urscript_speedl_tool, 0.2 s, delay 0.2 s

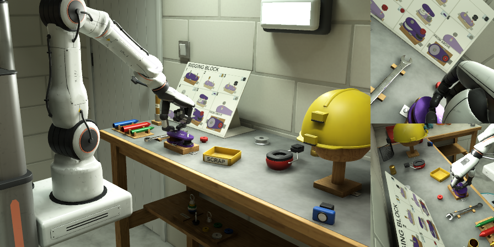R -40 472 1615, 1 100 -1, 78 0 63, 2, tips 24 50 154, 26 82 157, 9 63 89, -15 60 80, -31 59 72. Base. Camera 533, 0 26 96, 100 1 0

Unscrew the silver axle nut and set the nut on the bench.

speedl(in_tool([-0.005, 0.001, 0.000, 0.03, -0.01, -0.54]), a=5)
rq_move(255)
set_thumb([0.000, 0.000, 0.000])
set_index([0.000, 0.000, 0.000])
set_middle([0.000, 0.000, 0.000])
set_ring([0.000, 0.003, -0.005])
set_little([0.000, 0.000, 0.000])
set_base([0.000, 0.000, 0.00])
